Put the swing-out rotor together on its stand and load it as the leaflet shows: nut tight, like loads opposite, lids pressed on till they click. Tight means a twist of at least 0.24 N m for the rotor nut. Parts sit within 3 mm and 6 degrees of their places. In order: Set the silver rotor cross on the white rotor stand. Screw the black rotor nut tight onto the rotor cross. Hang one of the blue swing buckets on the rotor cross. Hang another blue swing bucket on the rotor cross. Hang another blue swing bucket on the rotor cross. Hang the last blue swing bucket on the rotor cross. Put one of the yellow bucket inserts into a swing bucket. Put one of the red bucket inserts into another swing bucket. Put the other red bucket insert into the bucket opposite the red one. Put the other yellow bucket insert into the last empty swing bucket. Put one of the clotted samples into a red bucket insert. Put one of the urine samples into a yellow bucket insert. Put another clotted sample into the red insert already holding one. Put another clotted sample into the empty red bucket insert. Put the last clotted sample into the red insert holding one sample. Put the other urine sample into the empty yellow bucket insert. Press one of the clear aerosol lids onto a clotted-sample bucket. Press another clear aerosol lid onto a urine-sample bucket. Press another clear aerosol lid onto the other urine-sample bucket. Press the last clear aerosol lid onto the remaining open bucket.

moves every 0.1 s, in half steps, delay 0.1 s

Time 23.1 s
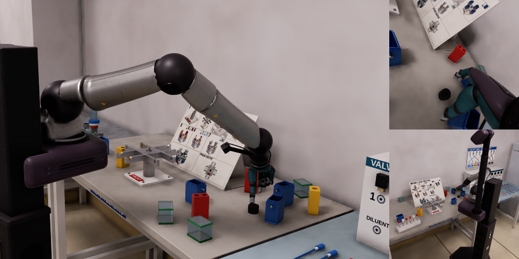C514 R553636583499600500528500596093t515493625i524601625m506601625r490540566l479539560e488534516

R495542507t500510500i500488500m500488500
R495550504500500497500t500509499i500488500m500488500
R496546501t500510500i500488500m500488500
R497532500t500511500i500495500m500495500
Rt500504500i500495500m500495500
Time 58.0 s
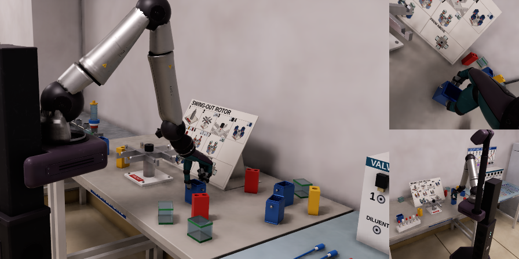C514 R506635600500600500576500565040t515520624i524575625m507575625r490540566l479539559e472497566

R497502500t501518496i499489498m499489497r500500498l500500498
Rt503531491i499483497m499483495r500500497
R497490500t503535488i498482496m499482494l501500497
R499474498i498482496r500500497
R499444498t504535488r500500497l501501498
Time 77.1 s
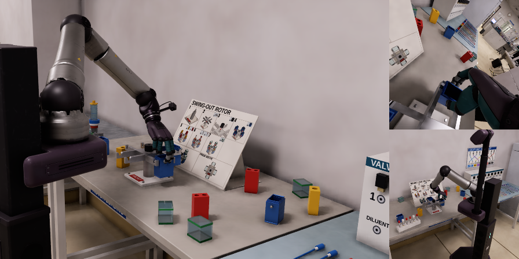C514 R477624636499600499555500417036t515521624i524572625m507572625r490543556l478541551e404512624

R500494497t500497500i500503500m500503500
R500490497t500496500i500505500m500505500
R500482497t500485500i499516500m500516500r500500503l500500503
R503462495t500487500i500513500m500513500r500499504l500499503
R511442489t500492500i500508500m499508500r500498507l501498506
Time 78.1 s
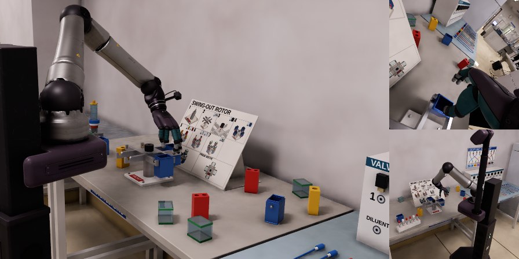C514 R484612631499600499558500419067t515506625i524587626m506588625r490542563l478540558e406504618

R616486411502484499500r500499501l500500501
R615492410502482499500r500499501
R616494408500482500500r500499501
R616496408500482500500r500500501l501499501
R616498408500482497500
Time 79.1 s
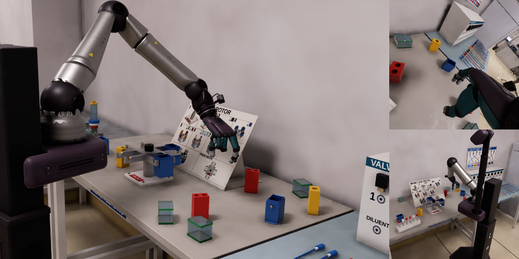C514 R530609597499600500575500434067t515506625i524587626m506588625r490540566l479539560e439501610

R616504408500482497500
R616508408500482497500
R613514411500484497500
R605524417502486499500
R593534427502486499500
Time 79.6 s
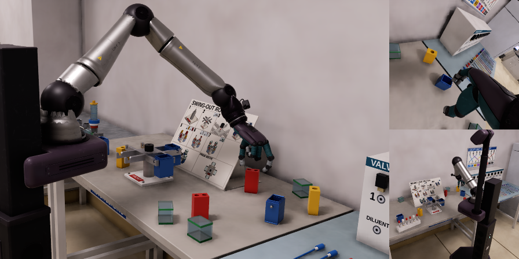C514 R553611579500600500583500444067t515506625i524587626m506588625r490540566l479539560e460504598

R568548447
R544556465
R522550483
R508538491499498498500
hold
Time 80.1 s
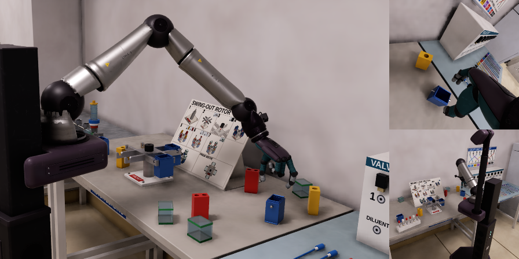C514 R567620569499600501586501449067t515506625i524587626m506588625r490540566l479539560e474512589

hold
R497502500500500500500
hold
hold
hold
hold
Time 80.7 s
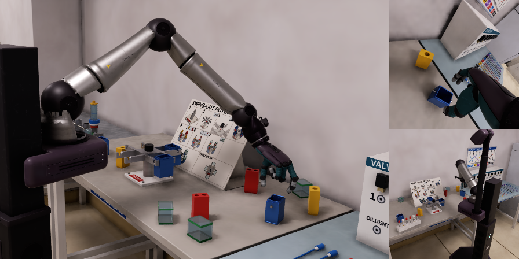C514 R567623569500600500586500449067t515506625i524587626m506588625r490540566l479539560e475514590

hold
R497498500
R496498501
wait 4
R499514498t500504500i500495500m500495500
R500530500
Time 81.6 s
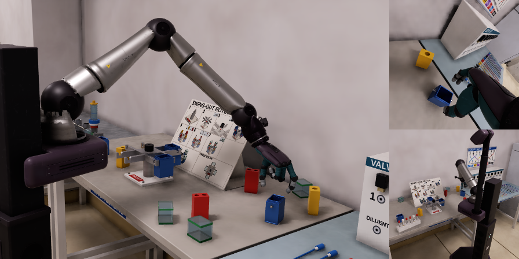C514 R567623569500600500586500449066t515506625i524587626m506588625r490540566l479539560e475513590

R500552500t500504500m500495500
R500564500t500504500i500498500m500497500
R498556501t501508500i500496500m500496500r500500499l500500499
R498540501t500502500i500499500m500499500r499500500
R498520501t501510499i499494500m500494499r500500499
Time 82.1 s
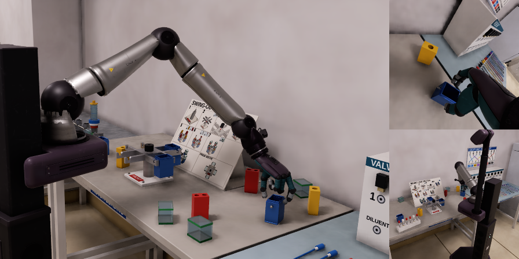C514 R567633569500600500586500449051t515514625i524580626m506580625r490540566l479539559e478520592

Rt500498500i500501500m500501500r500500501
hold
Rl500500501
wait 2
R499500498t500507500i500494500m500494500
Rt500504500i500498500m500498500
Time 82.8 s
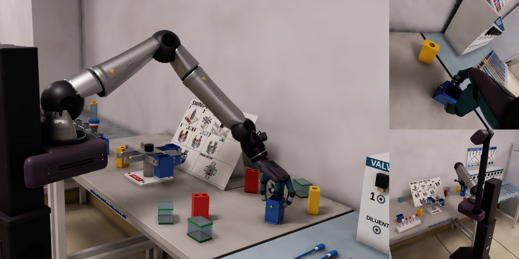C514 R567635570500600500586500449053t515513625i524581626m506581625r490540566l479539560e478522593

R499502498t501516497i499493499m500493498r500500498l500501498
Rt500505500i500495500m500495500r500500499l500500499
R499502498t500499500i500495500
R499500498t500508499m500497500
R497492500t502524494i499490498m500491497r500501498l501501498
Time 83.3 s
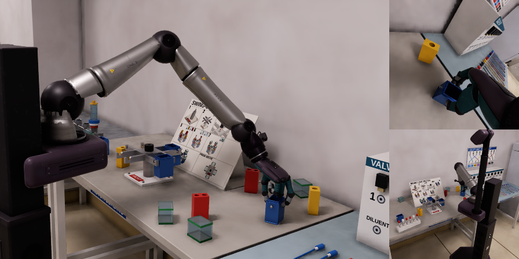C514 R567635569500600500586500449040t515519624i524574626m506574626r490540565l478539559e479522593

R497476500t503537487i498484496m500485494r500500497
R497444500t503534488r500500497l501501497
R499412498t503536487i498481495m499482494r500500497e476438476
R499382498t503535487r500500497l500500498
R497364500r500500497l500500498
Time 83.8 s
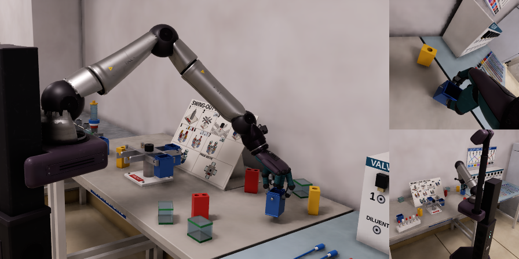C514 R567627570500600500586500449036t515523624i523574625m506574625r490540562l479540556e477518592

R491358502500498500500
R481364508500496500500t503534487m500483494r500501497l500501498
R456392522498488501500
R430424537498482501500t503533489i499482496m500484495l500501498
R402456554497476502500t503532489r499501498l500501498
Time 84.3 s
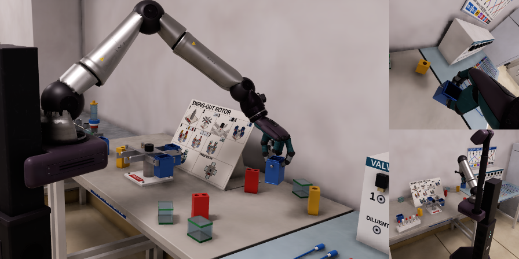C514 R564602571500600500588500452036t515523624i523574625m506574625r490541558l479541553e466501586

R384478566497470502500i499483496
R372490573497468502500t503530490i498484496m499485495r500501499
R367496574496466501500t503529491r500501499
R366498575496466501500t503527492i498485497m499486496
R366500575496466501500
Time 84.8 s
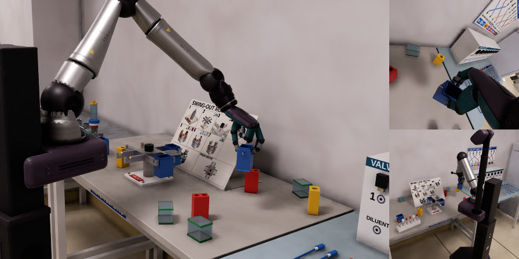C514 R541598585500600497596500471036t515523624i523574625m506574625r490542556l478542551e448489588

R366500575497466502500i499486497m500487496
R366500575497466502500
R366498575498466501500t502529491i499485497m500487496
R366500575496466501500t502530490i499484496m500486495
R366500575496466501500e401482491
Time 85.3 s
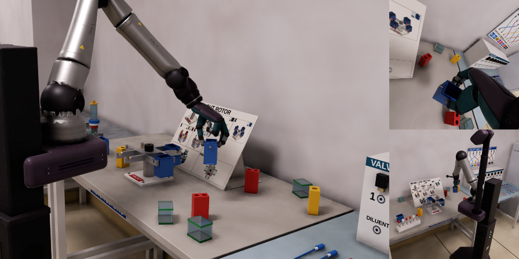C514 R515598600500600495600499494036t516522624i523574626m506574625r490543556l478542551e428484591

R367500574496466501500
R367498574498466501500
R366498572497466500500t502531489m499485495
R366500572497466500500
R366500572496466501500
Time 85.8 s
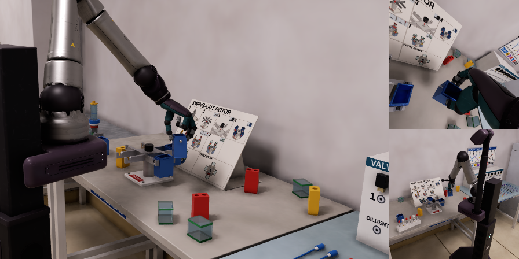C514 R489598615502600492598499517036t516523624i524573625m506574625r490543556l478542551e408481589

R367500574496466501500
R366498572496466501500
R367498574497464500500
R366498572497466500500
R371502572497466500500
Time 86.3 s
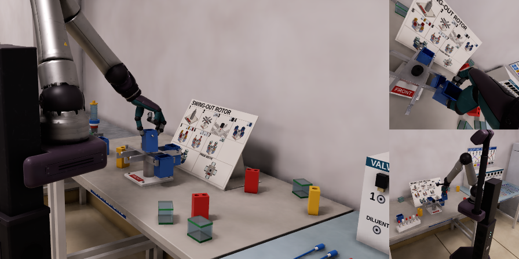C514 R462598630505599490592500540036t516523624i524574625m506574625r490543556l478542551e392481583

R375506568497468500500
R395518557497472500500
R419528543497478500500
R451532526
R474528513
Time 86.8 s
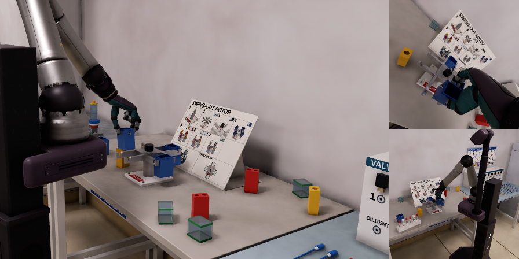C514 R441601642508599489582500557036t516523624i524574625m506574625r490543556l478542551e383483581

R490518503
hold
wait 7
R503498498
hold
hold
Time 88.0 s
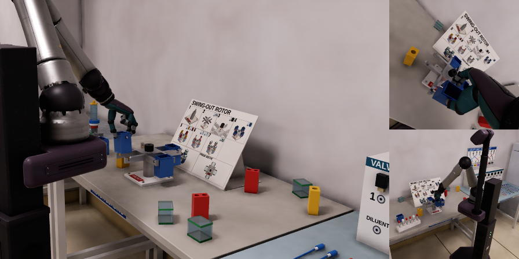C514 R439605643508599489581500558036t516523624i524574625m506574625r490543556l478542551e380486585

hold
hold
R504498499503500500500
R508500501504500499500
R508502501
R506506498
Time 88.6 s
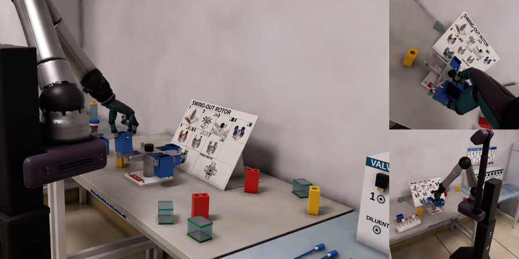C514 R440605644508599490581499558036t516523624i524574625m506574625r490543556l478542551e380486585

R503508498
R502510499
R500508500
R498508501
R500512497505500503500
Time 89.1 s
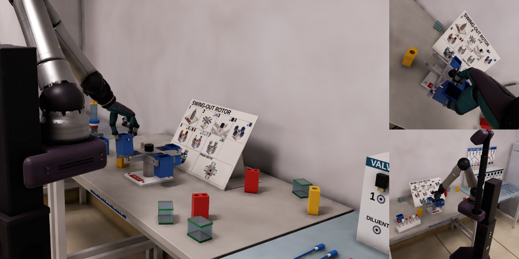C514 R440607644508599491581499558036t516523624i524574625m506574625r490543556l478542551e378488587

R504518492511500507500
R507534487516500510500
R510548484518500514500
R510562484
R507568489
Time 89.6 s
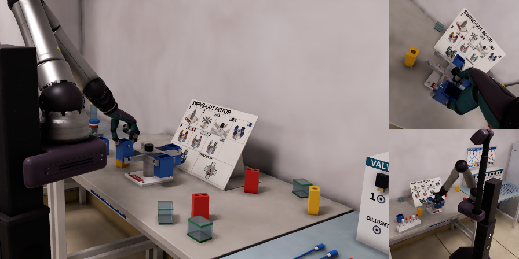C514 R441613643502600499581499558036t515523624i524574625m506574625r490543556l478542551e376491592

R504560492504500502500
R502548496
R502530496
R502516496
Rt503533489i498484496m500485495
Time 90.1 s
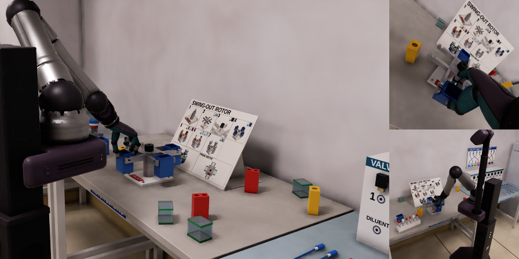C514 R441623642501600501581499558036t516522624i524573625m506573625r490543556l478542551e370502602

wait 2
Rt502526492i499488497m500489496
Rt500509498i500496499m500496499
Rt500499500i500501500m500501500
R502496499t500497500i500503500m500503500
R502492499t500496500i500505500m500505500
R500484500t499484500i500516500m500516500r500500503l500498504
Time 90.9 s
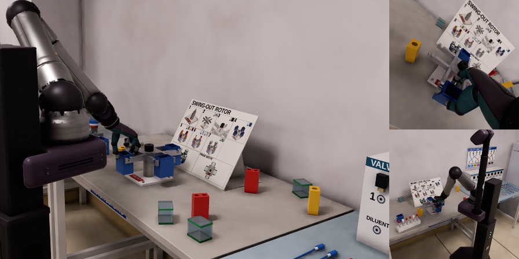C514 R442624642501600501582499558040t516519624i524575625m506575625r490543556l478542551e370503603

R496466508i500511500m500511500r500499503l500499503
R489450521t500491500r500498507l501498506
R477448551501498502500r500499504l500500503
R466458580t500501500l500500503
R455476607500496500500r500500502l500500502
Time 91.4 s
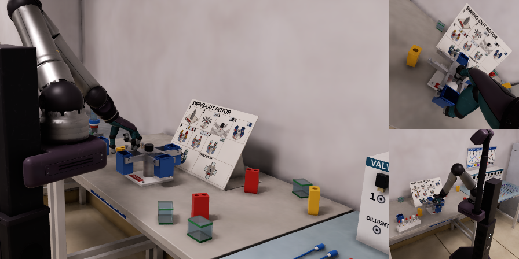C514 R440618645501600501581499558067t515505624i524588625m506587625r490541562l478540556e373497598

R447488623500496500500e529500520
R443496631500494500500r500500502e528512536
R443498637r500500502l501500501e527522545
R443500637500496500500
R440500637500496500500
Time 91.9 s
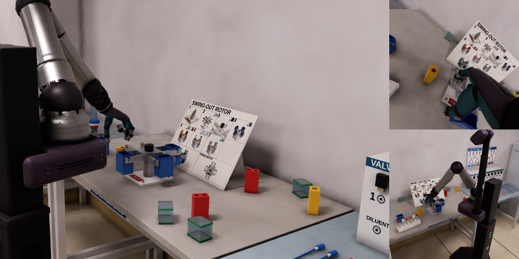C514 R430615669501600501580499560066t515506624i524587625m506587625r490541564l478540559e379496601

R440502637500496500500r500499501l500499501
R440500637501496502500
R441500635501494502500
R441500635
R441500635501494502500
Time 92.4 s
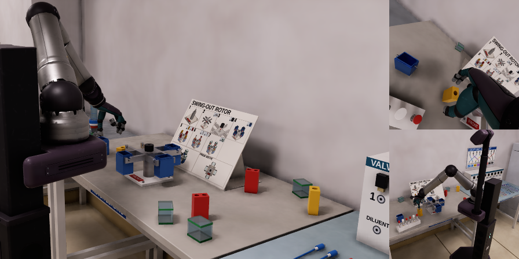C514 R418615697500600500578499562066t515506624i524588625m506587625r490540566l479539560e383505612

R441502635
R444504633500496500500
R445508627500496500500
R453518606
R464528580
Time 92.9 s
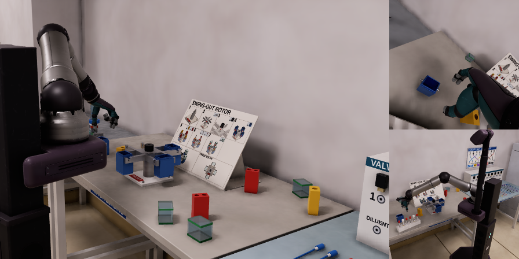C514 R407617724500600499576500565066t515506624i524588625m506587625r490540566l479539560e386523625

R479530547503498500500
R489526524
R495516507
R498508501
R499502498501500502500
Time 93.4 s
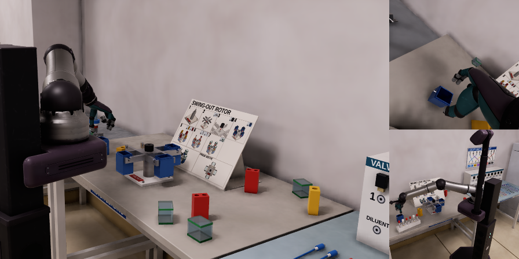C514 R402622735500600500575500566066t515506624i524588625m506587625r490540566l479539560e388537632

hold
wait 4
R502496496
hold
hold
hold
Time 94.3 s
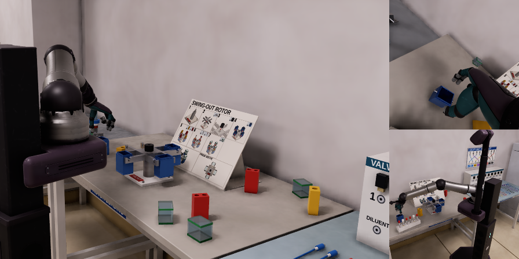C514 R402622735500600500575500566066t515506624i524588625m506587625r490540566l479539560e388537632

R501512494t500505500i500495500m500495500
R502528493500498500500
R502552493t500505500i500495500m500495500
R502562496t500504500m500498500l500500499
R502556496t501515499i500492500m500493499r500501498l501501498
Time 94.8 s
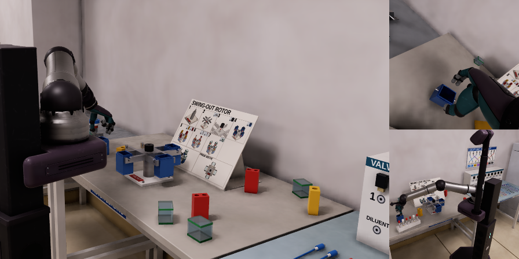C514 R402627735500600500575500566056t515511624i524582625m506582625r490540566l479539560e388539632

R502540496t500505500i500497500m500497500r500501500l501500500
R502522496t500497500i500501500m500501500r500500501l500500501
Rm500503501l500500501
R500502497
hold
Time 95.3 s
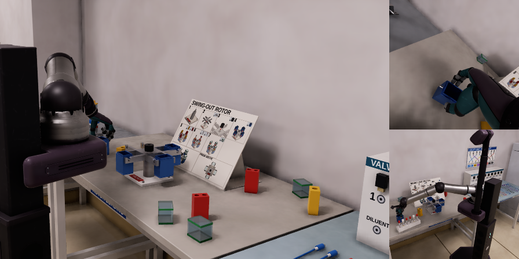C514 R403634734500600500575500566052t515513624i524581625m506581625r490540566l479539560e388544633

hold
Rt500507500i500494500m500494500
R500500497t500505500i500498500m500498500
Rt501516498i500493499m500493498r500500498l500500498
R500502497t500504500i500495500m500495500r500500499l500500499
Rt499503500l500500501
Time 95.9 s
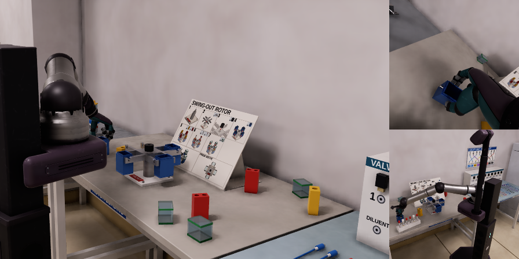C514 R403635734500600500575500566042t516520624i524577625m506577625r490540566l479539559e388545633

Rt500507499m500497500l500500501
R499490496t501522494i499491498m499491497r500501498l500500498
R499476496t503535488i498484496m499485494r500500497l501500497
R500444497i498483496m499484494r500500497
R500414497t504535487i498481495m500482494r500500497l501501497
R502390493502496499500r500500497
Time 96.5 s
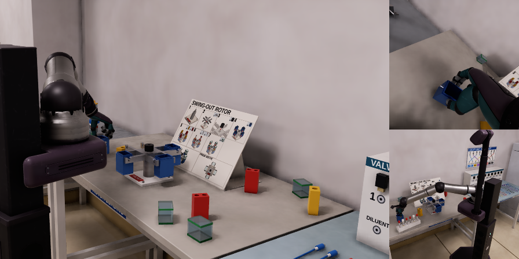C514 R403632734500600500575500566036t515523624i523574625m506574625r490540563l479539557e388543633

R507382487500492500500r500500497l500500498
R517396474499482498500r500500497l500500498
R529420459498472497500
R541446445498462497500r500501498l500501498
R546464436498456497500
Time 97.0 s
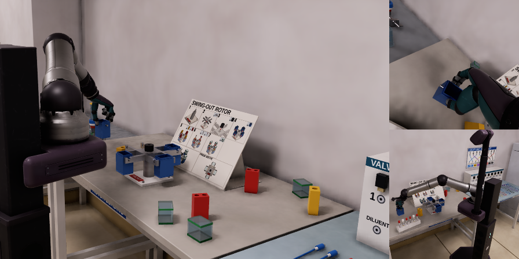C514 R405613732500600500569500572036t516523624i523574625m507574625r490540558l479540553e389526628

R550474430498452497500
R550478428498450497500r499501499l500501499
R551480426496448495500
R550480425498448497500
R550480425499448496500t503534488r500501499
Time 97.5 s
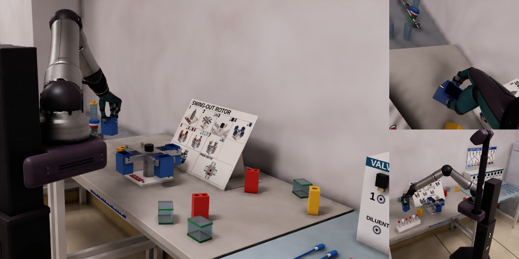C514 R415608719503600498543500590036t516523624i523574625m507574625r490542557l478541552e399507619

R551480426499448496500
R550480428499448496500
R550480428499448496500t503533488i499482496m499483494
R550480428499448496500
R551480426499448496500
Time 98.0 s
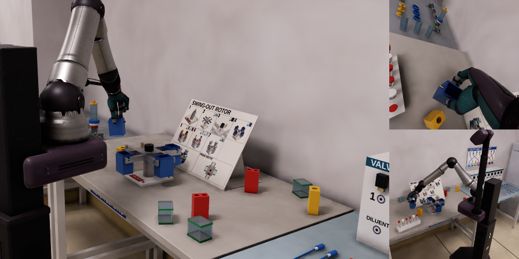C514 R425605705507600499509500600036t515523624i523574625m506574625r490542556l478542551e420496610

R553478428500448497500t503532489i498483496m499484495r500501500
R553478428500448497500
R553478428502448496500t503531489
R553480428502448496500e653538410
R551482429503450498500
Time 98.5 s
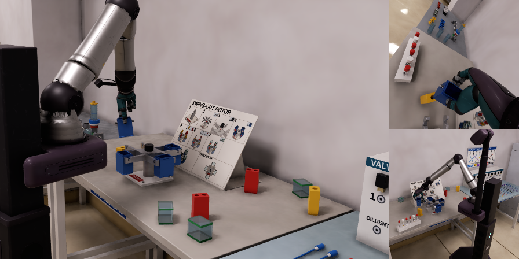C514 R436601690511599502470501595036t516523624i523574625m506574625r490543556l478542551e454496592

R551486432502452499500
R544500443502460499500
R534514456502468499500
R521524471
R510524484500490500500
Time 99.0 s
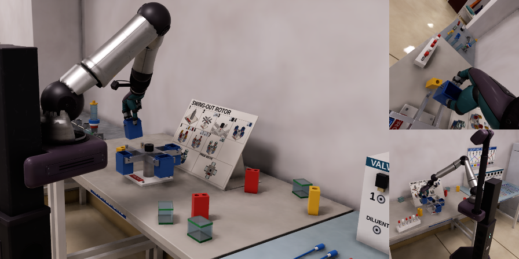C514 R444600680511599507446500584036t516523624i523574625m506574625r490543556l478542551e472504580

R504516492
hold
hold
hold
hold
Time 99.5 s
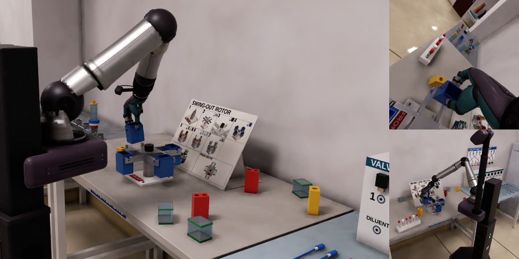C514 R446604678511599507442501582036t516523624i523574625m506574625r490543556l478542551e476507579

R499498498
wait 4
R499498498
hold
hold
R503504498501498502500
R503510498501496502500
R505512496
R503512498
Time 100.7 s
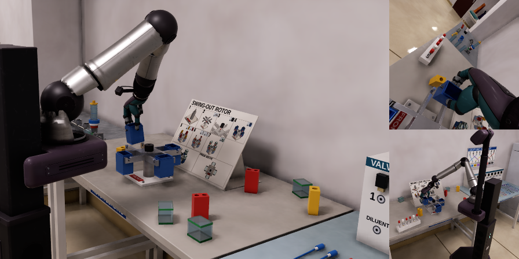C514 R446605678510599507442500581036t516523624i523574625m506574625r490543556l478542551e477508579

R499510496
R496510495t502531489
R499512498497500505500
R504518502493500511500
R509532505490500516500
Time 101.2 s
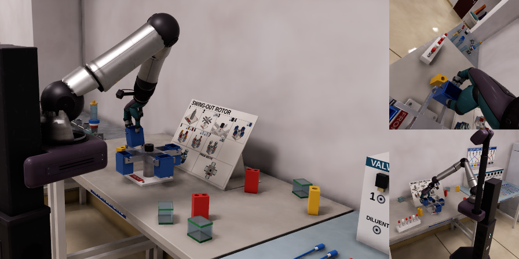C514 R446608678510599507441500581036t515523624i523574625m506574625r490543556l478542551e478510580

R513546507486500518500
R511562504
R507568502495500509500
R502562499
R502546499
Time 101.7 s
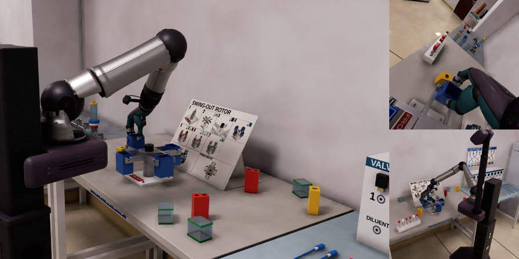C514 R447617679500600500441500581036t515523624i523574625m506574625r490543556l478542551e484522583

R500530497
R500516497
hold
R499502498
hold
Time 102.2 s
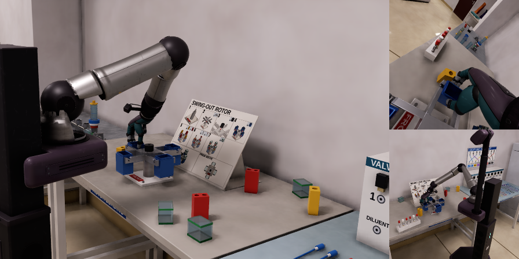C514 R447624679499600500441499581036t515523624i523574625m506574625r490543556l478542551e485526585

hold
Rt501516497i500492499m500492498
R499500498t499500500i500499500m500499500
Rt500498500i500502500m500502500
R500498497t500497500i500504500m500504500
R500492497t500490500i500509500m500509500r500499502l500499501
R500480497t500489500r500500504l500499504
